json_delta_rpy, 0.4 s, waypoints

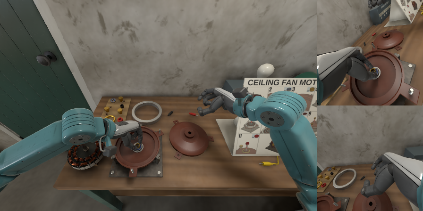R 531 -143 170, 20 74 -64, 97 -26 0, 27, tips 16 18 106, 16 76 108, 6 44 74. L 435 80 57, -13 -23 -97, -86 51 0, 6, tips 15 -32 125, 15 -61 126, 7 -44 69. Base. Head 0 43. Camera 199 0 476, 73 0 -68, 0 -100 0

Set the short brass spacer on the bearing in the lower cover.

{"right": {"thumb": {"thumb_x": 0.4, "thumb_y": -0.5, "thumb_z": 0.2}, "index": {"index_x": -0.1, "index_y": 0.1, "index_z": 0.0}, "middle": {"middle_x": 0.0, "middle_y": -0.7, "middle_z": 0.0}}, "left": {"position": {"x": 0.0, "y": 0.5, "z": -1.3}, "grip": 0.00, "thumb": {"thumb_x": 2.0, "thumb_y": -6.0, "thumb_z": -1.0}, "index": {"index_x": 0.4, "index_y": 5.8, "index_z": -1.7}, "middle": {"middle_x": 0.0, "middle_y": 0.0, "middle_z": 0.2}}, "base": {"forward": -0.1, "left": 0.3, "turn_left": 0.0}, "head": {"pan": -0.1, "tilt": -0.1}}
